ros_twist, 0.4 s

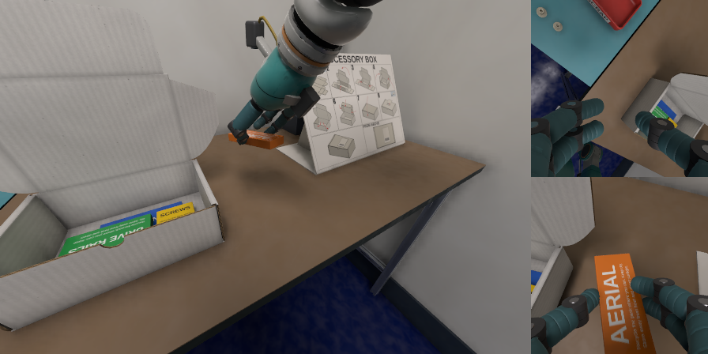R 466 -169 941, 66 8 -75, 27 -95 13, 32, tips 0 -26 145, 12 18 145, -12 27 147. L 397 338 1030, 30 -30 -90, 57 -70 43, 29, tips 0 23 146, 12 -22 146, -12 -22 146. Base. Head -28 33. Camera 186 -42 1045, 74 -39 -55, -47 -88 0

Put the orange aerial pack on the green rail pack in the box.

right_twist: {linear: {x: -0.071, y: 0.213, z: 0.003}, angular: {x: 0.06, y: -0.20, z: 1.33}}
right_gripper: {position: 0.016}
right_thumb: {thumb_x: 0.000, thumb_y: 0.000, thumb_z: 0.000}
right_index: {index_x: 0.000, index_y: -0.003, index_z: 0.001}
right_middle: {middle_x: 0.000, middle_y: 0.000, middle_z: 0.000}
left_twist: {linear: {x: 0.000, y: 0.000, z: 0.000}, angular: {x: 0.00, y: 0.00, z: 0.00}}
left_gripper: {position: 0.029}
left_thumb: {thumb_x: 0.000, thumb_y: 0.000, thumb_z: 0.000}
left_index: {index_x: 0.000, index_y: 0.000, index_z: 0.000}
left_middle: {middle_x: 0.000, middle_y: 0.000, middle_z: 0.000}
cmd_vel: {linear: {x: 0.000, y: 0.000}, angular: {z: 0.000}}
head: {pan: 0.00, tilt: 0.00}
